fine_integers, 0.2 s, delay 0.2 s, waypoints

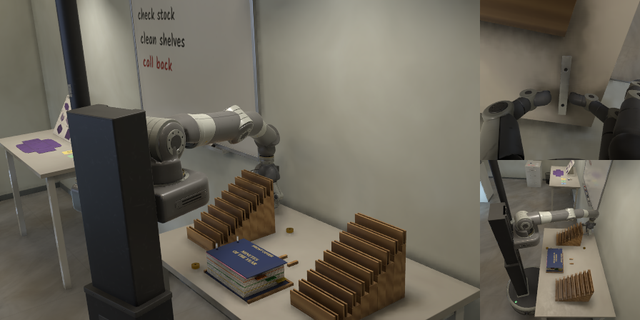R 762 218 31, -7 2 -100, 13 99 1, 29, tips 0 -27 158, 30 124 158, 0 25 160, -30 122 159. Base. Camera -889 -1152 861, 71 64 -28, 66 -75 -6
76166,21836,3103,-2003,-30651,-191,2863,0,-2694,15779,3034,12368,15797,0,2499,16022,-3034,12205,15937,0,0,0

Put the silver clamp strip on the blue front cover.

76177,21848,1883,-2139,-30677,-190,2844,0,-2736,15766,3034,12514,15692,0,2494,16032,-3034,12607,15538,-6,-1,4
